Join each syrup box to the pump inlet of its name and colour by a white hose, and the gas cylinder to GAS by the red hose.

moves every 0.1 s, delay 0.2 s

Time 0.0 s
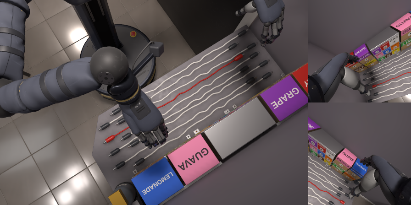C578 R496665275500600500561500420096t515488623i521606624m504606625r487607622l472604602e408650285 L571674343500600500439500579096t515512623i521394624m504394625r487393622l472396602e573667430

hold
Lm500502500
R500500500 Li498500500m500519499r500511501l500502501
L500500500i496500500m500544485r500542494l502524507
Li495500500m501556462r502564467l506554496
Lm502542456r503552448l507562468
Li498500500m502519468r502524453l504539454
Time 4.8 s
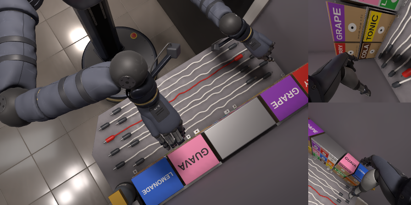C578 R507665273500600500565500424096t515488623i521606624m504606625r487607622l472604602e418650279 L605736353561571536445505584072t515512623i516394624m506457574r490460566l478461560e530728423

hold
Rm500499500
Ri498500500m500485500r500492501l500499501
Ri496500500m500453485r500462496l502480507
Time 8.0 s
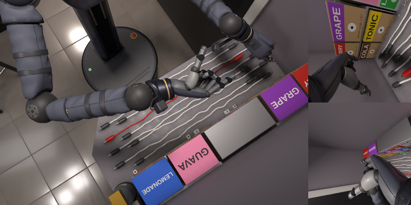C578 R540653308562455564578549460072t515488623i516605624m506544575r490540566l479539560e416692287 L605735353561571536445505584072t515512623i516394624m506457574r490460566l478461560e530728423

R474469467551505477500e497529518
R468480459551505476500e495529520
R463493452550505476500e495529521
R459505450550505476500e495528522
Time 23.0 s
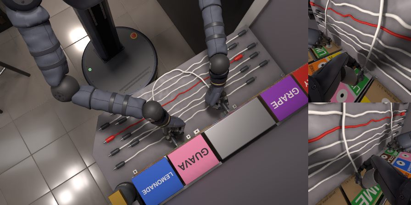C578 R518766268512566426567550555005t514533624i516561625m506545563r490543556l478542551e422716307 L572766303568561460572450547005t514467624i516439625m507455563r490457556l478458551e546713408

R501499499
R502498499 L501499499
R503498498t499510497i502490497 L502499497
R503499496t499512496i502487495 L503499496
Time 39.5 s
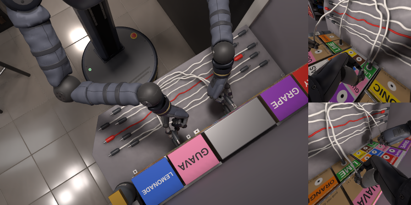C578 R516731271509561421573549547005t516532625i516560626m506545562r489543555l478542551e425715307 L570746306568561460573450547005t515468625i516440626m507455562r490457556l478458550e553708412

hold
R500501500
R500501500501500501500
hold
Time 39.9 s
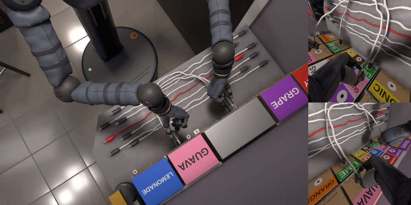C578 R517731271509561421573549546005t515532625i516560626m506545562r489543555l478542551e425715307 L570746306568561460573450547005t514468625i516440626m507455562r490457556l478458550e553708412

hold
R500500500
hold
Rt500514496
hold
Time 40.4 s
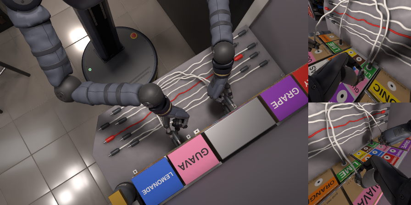C578 R517731271508562422573550547005t515532625i516560626m506545562r489543555l478542551e425715307 L570746306568561460573450547005t514468625i516440626m507455562r490457556l478458550e553708412

hold
hold
Lt500487496
R500500499 L500500499
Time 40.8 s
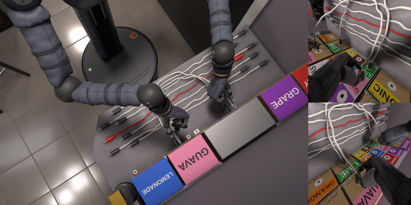C578 R517731271508562422573550547005t513532625i516560626m506545562r489543555l478542551e425715307 L570746306568561460573450547005t514468625i516440626m507455562r490457556l478458550e553708412

R501499498501501501500 L501502497
R501499497 L502502495
R502500496 L502501495
R502500496 L502500496
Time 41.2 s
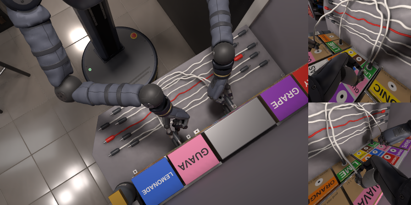C578 R517731270507563422573550547005t513532625i516560626m506545562r489543555l478542551e426714307 L571747305568561460573450547005t513468624i516441626m507455562r490457556l478458550e552708411

R503498497 L502498497
L502497497t501484495i503516494m500500501
Lt500487496i502514495
Lt501486496i503515495
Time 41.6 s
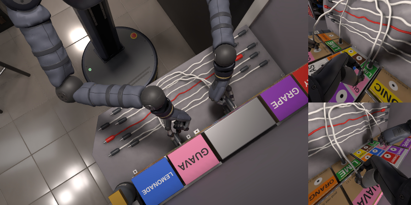C578 R518731269507563422573550547005t513532625i516560626m506545562r489543555l478542551e427714306 L571747303568562460573450547005t513468624i516441625m507455562r490457556l478458550e552708409

L500500499t501483495i503517494
Lt501480494i503520493
R501499499 Lt501477492i503523490
R501498499 L501499499t502474490i505525488
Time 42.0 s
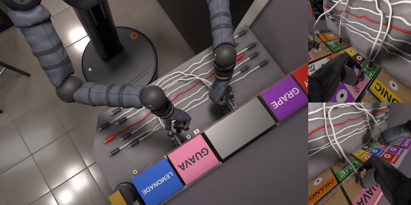C578 R518731269507563422573550547005t513532625i516560626m506545562r489543555l478542551e427714306 L571746303568561460573450547005t513468625i516441626m507455563r490457556l478458550e552708409

R502498498t501515496i503485495 L502499498t502473490i504526488
R502499496t501518494i503482493 L501500496
R502500495t501520493i503480492 L502499494t504473490
R503500493t501523492i503478491 L503499494
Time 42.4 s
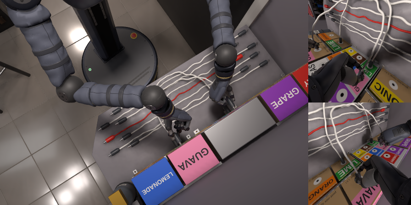C578 R518730268507563422573550547004t514533625i517560626m506545562r489543555l478542551e428713306 L572746303568562460573450547004t512468625i517442625m507455563r490457556l478458550e552707409

R503500492t501525490i504475489 L505500493
R504499491t501527489i504473488 L506500492
R504500491
hold
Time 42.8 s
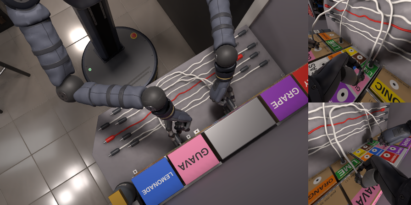C578 R519730268507563422573550547003t514533624i518559626m506545562r489543555l478542551e429713306 L572746302568562460573450547004t513468625i517442625m507455563r490457556l478458550e552707407

Rt503526490 L504500495
hold
hold
hold
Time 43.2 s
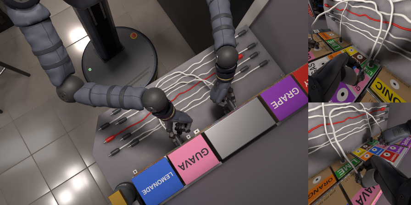C578 R519730267507563422573550547003t513534624i518559626m506545562r489543555l478542551e429712305 L572746302568562460573450547004t514468625i517442625m507455563r490457556l478458550e552707407

hold
hold
hold
hold
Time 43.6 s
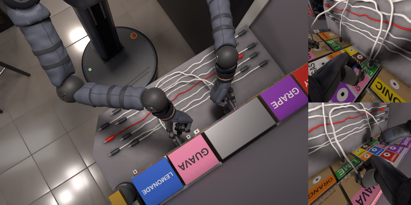C578 R519730267507563422573550547003t513534624i518559626m506545562r489543555l478542551e429712305 L572746302568562460573450547004t514468625i517442625m507455563r490457556l478458550e552707407

hold
R501502497t502514496i501486495 L502501497t501486496i501513495
R500502500t500501500i500499500 L501501500t500501500i500501500
R498502504t500498500i500501500 L499501504t500501500i500499500
R496502508t500498500i500503500 L496501507t500503500i500498500
R495501510t500497499i500503499 L495501509t501503500i500497500
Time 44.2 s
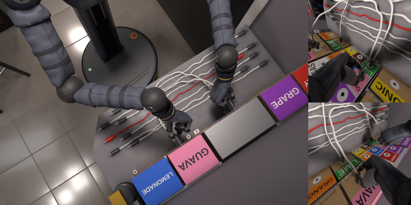C578 R519730267507563422573550547006t513532625i517561627m506545562r489543555l478542551e428713306 L572746302568561460573450547007t513470625i517440626m507455563r490457556l478458550e552707408

R496500509t501494499i499507499m500499503r500499502l500499501 L495500508t501506499i499493499m500501503r500501502l500501501
Rt502495500i499505500m500499507r501496504l500500503 Lt501504500m500500506r501503503l501502505
R499500500t502497500i498503500m500498507r500499505l500499503 L500501501t501502500m500500506r500502506l501501504
Rm500499507r500499503l501498506 Lt501499500i499498500m500500506r500501504l501502504
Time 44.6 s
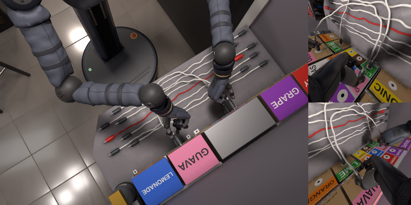C578 R517730271507563422573550547014t513527624i517567626m506544565r490542557l478541552e427714307 L570746305568561460573450547015t514475624i516434625m507456566r490459557l478459552e553708411

Rm500500502r500500506 Lm500501505l501501504
Rt501505500i500495500m500501504r500499506l501499505 Lt500493500i499502501m499501505r500500505l501501505
R500500501i500494500 Lt500494500i499503500
R500502500i500494500 L500500501t500495500i500505500l500500502
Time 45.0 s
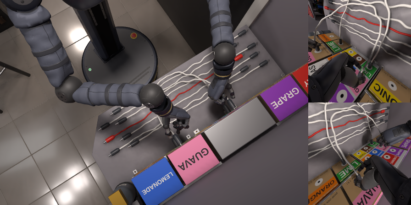C578 R517731270507563422573550547013t515527624i515567626m506543571r490540564l478539558e426714307 L571746305568562460573450547014t515473625i515432625m507457573r490460562l479461558e553708411

R500502500t500504500i500494499 Lt500495500i500506500
Ri501494500 Lt500495500
Rt500503500i501494500 Lt500495500i500506500
Rt500504500 Lt500495500i501506500
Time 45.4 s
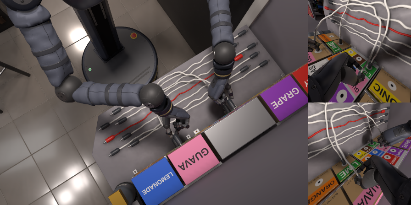C578 R517731270507563422573550547004t515532624i516559625m506544574r490540566l479539560e426714307 L571746305568562460573450547004t515466625i515438626m506457574r490460566l479461560e553708411

R500499499t500504500i500498500 L500499499t500500499i501506500
R501498498t500506498i501492497 L501499498t501492497i502509497m500500499
R502498496t501517494i503480492m500500497r500500497l500500498 L503499496t503477490i504522489m500500497r500500498l501499498
R504497493t502525489i505471486l501500497 L504498494t505463481i507533480r500500497
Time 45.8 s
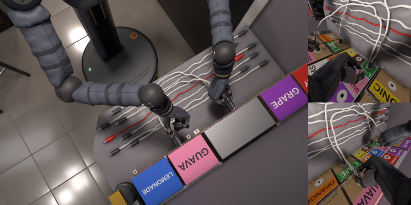C578 R517731270507563422573550547001t516535624i516557626m506544574r490540566l479539560e426714307 L571746305568562460573450547000t515465624i516443626m506457574r490460566l478461560e553708411

R505497490t504532485i507468482m500500497r500500497 L506498491t505456474i508540472m501500497l501500497
R506499486t504536482i508465479m500500497r500500497l501501497 L508498487t505457474m501500497r500500497l501500497
R508500482t504539478i508462474m500500497r500500497 L511498484m500500497r500500497
R509500478t505543475i509458471m500500497l500500498 L513498482m500500497l500500498
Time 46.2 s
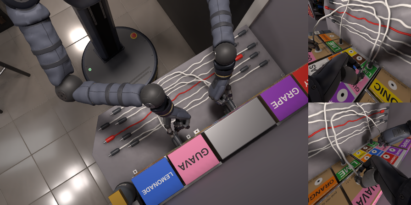C578 R518730270507563423573550547000t517535624i517554625m507544570r490540563l479540556e428713306 L571746304568562460573450547000t516462624i517443625m507457571r490460563l479461557e552707409

R510501476i509458470m500500497r500500497l500500498 L515500480t505459475m500500497r500500497l500500498
R510502474i509457470m500500497l500500498 L516500479499500499500
R510502474t504542475m500500497r500501497l500501498 L514500481m500500497r500499497l500499498
R508501478 L513499482
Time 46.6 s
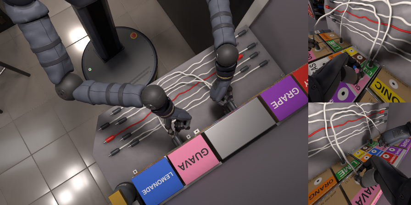C578 R518729269507564423572550548000t518537624i517556626m507544566r490540559l479540554e429712305 L572745303567563461573450546000t518460623i517441625m507457567r490460559l479461554e552706406

R506501483m500501498r500501498l500501498 L509500486
R504502489 L506501491m500499498r500499498l500499498
R502502492 L503502494
R501502495m500501499r500502499 L502502496
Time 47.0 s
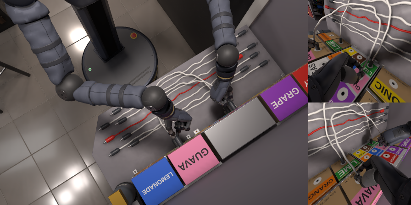C578 R518730269507563423572550548000t518537623i517556626m507545564r490541557l478541551e429712305 L572745303567562461573450546000t518459623i517441625m507456565r490459557l478459552e553706407

L502501496m500499499r499498499
R502501495 L502501495
hold
hold
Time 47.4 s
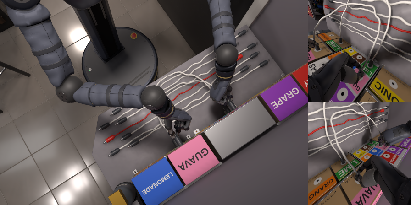C578 R518730269507563423573550547000t517537623i517556626m507546563r490543556l478541551e428713306 L572745304568562460573450546000t517459623i517441625m507455563r490457556l478459551e553707408

R502500496t504538479i509459474m500499501r499500501 L501500496t504465479i507539477m500500501r500500501l500500501
R502499497t501520491i504478489m500499504r500498503l500499501 L500499496t501483492i503522490m500501505r500500503l500500503
R502496500t499498499i500502498m500498508r500498505l501498506 L498496498t499505500i499500499m500501508r500502507l501502507
R502492504t498489501i499512500m500499509r500498508l501498508 L495493500t498514501i498491500m500501509r500503508l501501505
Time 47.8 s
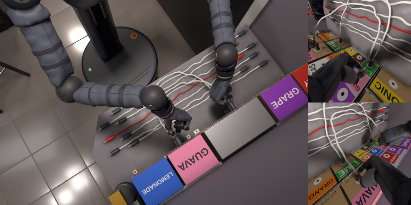C578 R518730269507563423573550547000t517537624i516555626m507545564r490542557l478541551e428713306 L572745303568562460573450546000t517460623i518442625m507455564r490457557l478459552e553707409

R501488509t498489501i499513500 L491490502t498514501i496490500m500501507r500502506
R497486514499501500500t498489501i498512501m500499503r500500504 L490487507499499500500t498512501i497491501m500500502r500501503l500500502
R484485520498504502500t499496500i499504500m500500502r500500502e497506505 L491485520496496503500t500504501i499497501m500500502r500500502
R470485525496507503500t499500500i500499500 L495483532493492506500
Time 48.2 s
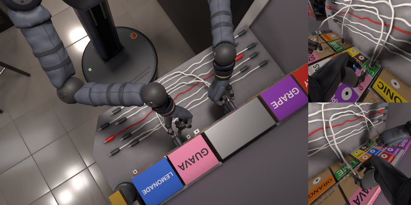C578 R518726272506562422573550546014t515526624i515568625m507543573r490540565l479539559e428713306 L569742304568561460573450547015t515474624i515433625m507456573r490460565l478460557e553707410

R460487525495510504500t500501500i500498500 L501486536491489507500t500498500i500501500l501500501
R455491522495512505500 L505490534490488507500
R456497515495514503500 L507495528491487506500
R460502509495516500500 L509499523493486504500l500501501
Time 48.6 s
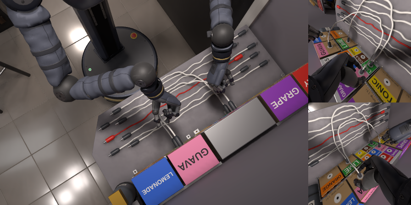C578 R502720282493557418576557533015t515526624i515568625m507543574r490540566l479539559e422716308 L569736319568563462569464563015t515474624i515432626m507456574r490460566l479460559e555710427

R468506502496517497500 L510502518494485503500
R476509496497516494500 L510504516494485503500
R482512493497516493500 L509505514494484502500e485514511
R485513491497516492500 L509505512495484501500e483515507
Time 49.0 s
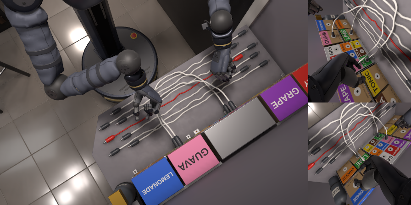C578 R487722283476553419584554511015t515526624i515567625m507543574r490540566l479539559e413720311 L573736328571563471555476580015t515474624i515432625m507456574r490460566l478461560e551714437

R486513490497516491500 L509506510496484501500
R486514489497515491500 L510506509496484501500
R486514489497515492500 L510507509496483501500
R486513489497515492500 L510507509496483501500
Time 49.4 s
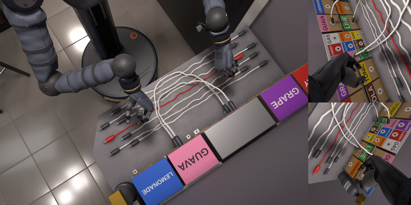C578 R480728279464554424590542488015t515526624i515567625m507543574r490540566l479539559e406724315 L577739333576563484534483592014t515474624i515432625m507456574r490460566l478461560e545720439

R487513490497515491500 L510507510496484501500
R487513489497516491500 L510507510496484501500
R486513489497516491500 L510507509496484500500
R486513489497515491500 L510507508496484500500
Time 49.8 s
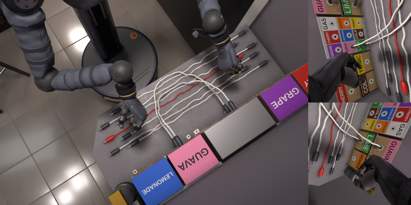C578 R474734274454556431589530465015t515526624i515567625m507543574r490540566l479539559e402726320 L582742338576564499510489599014t515474624i515432625m507456574r490460566l478461560e538724438

R486513489497515491500 L510506509496483501500
R487513490497515491500 L510507509496483501500
R486513490497515491500 L511507509496484501500
R486513489497515491500 L511507509496484501500
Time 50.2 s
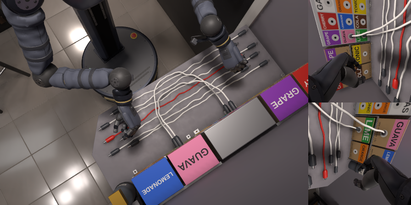C578 R468740270447561441581516444015t515526624i515567625m507543574r490540566l479539559e399729325 L586745343574566514485496599014t515474624i515432625m507456574r490460566l478461560e531728435

R486513489497515491500 L511507509496484501500
R486514489497515491500 L511510508496484501500
R487519488498515492500 L512514508496484501500
R489523486498515492500 L512518506496484500500
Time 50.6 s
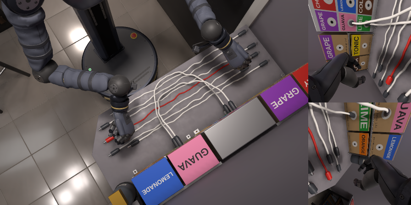C578 R461746265443566451567503426015t515526624i515567625m507543574r490540566l479539559e398731329 L591748347568568527462501592014t515474624i515432625m507456574r490460566l478461560e526731430

R493530487498511494500 L512525501497488500500
R499535489498506496500 L509531496498493500500
R502532491 L506529495
R503524493 L504522495e504498497
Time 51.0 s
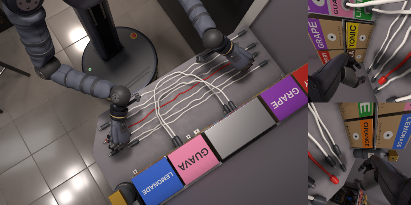C578 R458759260442570459554495416015t515526624i515567625m507543574r490540566l479539559e400732333 L595759348561570536446505584014t515474624i515432625m507456574r490460566l478461560e522732425

R502512497 L502512497e507497500
R501503500
hold
hold
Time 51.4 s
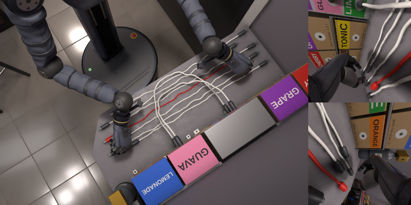C578 R459765258442570458554494416015t515526624i515567625m507543574r490540566l479539559e401732333 L596765347562570536445505584014t515474624i515432625m507456574r490460566l478461560e523731424

R501504498 L500503498
R502508496 L501508497
R504510495 L502511495500501501500
R504512494501500500500 L502513494
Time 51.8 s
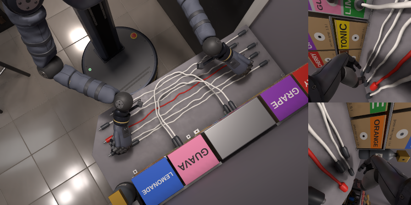C578 R460767258442570458554494416015t515526624i515567625m507543574r490540566l479539559e402732333 L596767346562570536445505584014t515474624i515432625m507456574r490460566l478461560e523731423

R503514496 L501515495
R502515498 L500515497e504499499
R501512499 L500511499e508498502
R500508500 L501507501e507497503
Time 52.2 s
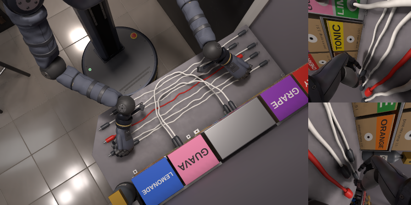C578 R461773256442571459554495416015t515526624i515567625m507543574r490540566l479539559e404732332 L597773344561571535446505584014t515474624i515432625m507456574r490460566l478461560e524731421

Rt501501500 L500506501t501500500
Lt502500500
R500503500t503500501 L501504501
Lt504501501i501501500
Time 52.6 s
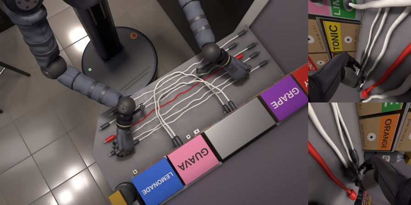C578 R461775256442571459554495416014t513527624i515567625m507543574r490540566l479539559e404732333 L597774344562570535446505584014t512473624i515432625m507456574r490460566l478461560e526730421

Rt503503500i500496500 Lt504497501i501505500
Rt503505500i500495500 Lt503496500i501505500
Rt503506500i500495500 Lt502494500i500506500
R500503499i501495500 Lt502494500i500505500
Rt503506500i501494500 Li500505500
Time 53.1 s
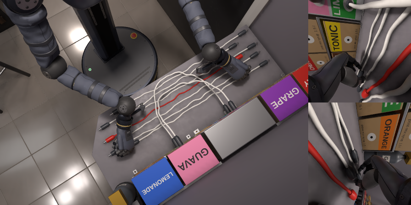C578 R461775256442571459554495416010t512528624i515564625m507543574r490540566l479539559e405732333 L597774344561571535446505584011t513472625i516436626m507456574r490460566l478461560e526730421

Rt503506500i501494500 Lt503494500i501506500
Rt503501500 Lt503493498i501507498m500500499
Rt503510497i502489496m500500499r500500499 Lt504484495i503515494m500500497r500500498l501499498
Rt504519493i503480492m500500497r500500497l500500497 Lt505475490i505524489r500500497
